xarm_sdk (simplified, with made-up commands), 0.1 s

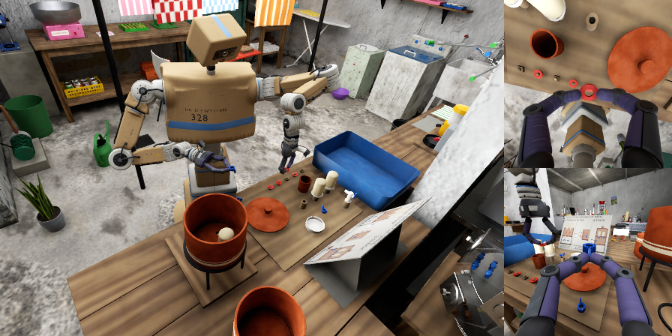R 355 18 193, 68 73 5, 73 -68 -5, 0, tips 0 -5 144, 0 9 146. L 364 275 156, 5 4 -100, 67 -74 1, 20, tips 0 20 130, 0 -17 131. Base. Camera 1159 -152 907, -72 24 -65, 25 96 9
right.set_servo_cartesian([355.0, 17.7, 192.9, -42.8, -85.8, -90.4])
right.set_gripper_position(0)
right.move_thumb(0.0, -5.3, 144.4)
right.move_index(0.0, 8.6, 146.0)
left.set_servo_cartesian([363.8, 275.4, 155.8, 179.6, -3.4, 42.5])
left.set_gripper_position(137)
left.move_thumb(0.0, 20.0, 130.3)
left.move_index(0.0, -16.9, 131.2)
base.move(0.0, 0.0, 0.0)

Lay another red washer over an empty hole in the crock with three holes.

right.set_servo_cartesian([355.0, 17.7, 193.0, -43.3, -85.8, -89.9])
right.move_thumb(0.0, 18.6, 128.5)
right.move_index(0.0, -27.5, 121.0)
left.set_servo_cartesian([398.0, 250.7, 195.4, 178.5, -5.3, 27.1])
left.set_gripper_position(36)
left.move_thumb(0.0, 17.0, 128.9)
left.move_index(0.0, -11.4, 128.8)
base.move(0.0, 0.1, 0.0)
